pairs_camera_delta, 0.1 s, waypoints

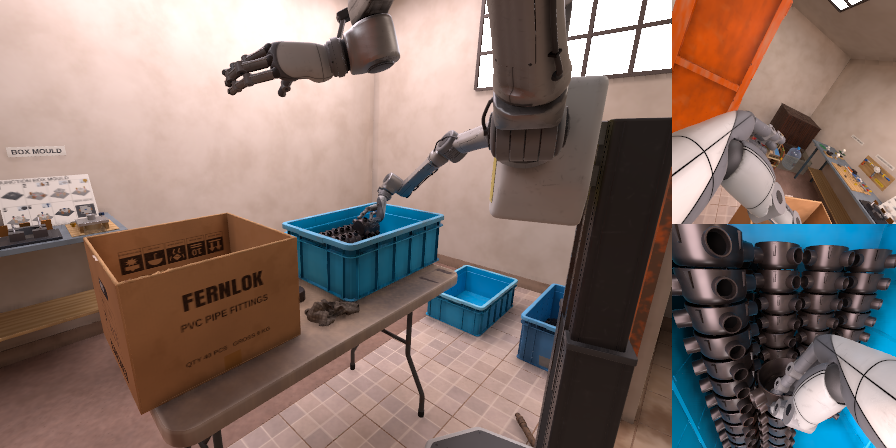R 119 -20 1577, -92 38 -14, 38 92 -1, 0, tips 17 39 134, 26 54 135, 7 54 135, -11 46 60. L -151 -274 649, -72 21 66, 65 -12 75, 104, tips 9 10 133, 25 -112 135, 7 -113 135, -11 -113 131. Base. Camera 612, -1 -96 -26

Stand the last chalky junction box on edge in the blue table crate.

R: position x=-1 y=+23 z=+4 rotation rx=+0.0 ry=+0.2 rz=+0.1 thumb thumb_x=-2 thumb_y=+25 thumb_z=-10 index index_x=-3 index_y=-10 index_z=-5 middle middle_x=-1 middle_y=-12 middle_z=-7 ring ring_x=+0 ring_y=-1 ring_z=+1 | L: position x=+0 y=+0 z=+0 | base forward=+0 left=+0 turn_left=+0.0
